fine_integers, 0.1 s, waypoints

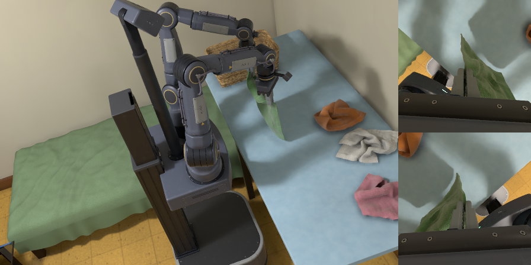R 393 -69 1071, 0 0 -100, -67 -74 0, 3. L 392 144 1069, 0 1 -100, 67 -75 -1, 3. Base. Camera 19 -1312 2201, 4 73 -68, 94 -25 -22
39324,-6916,107073,29303,-11238,-37,319,39184,14401,106910,-29281,-11172,11,325,0,0,0

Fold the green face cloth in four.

34010,-10343,108848,29651,-11351,233,351,33864,10926,108676,-29669,-11321,-128,393,45,69,-6
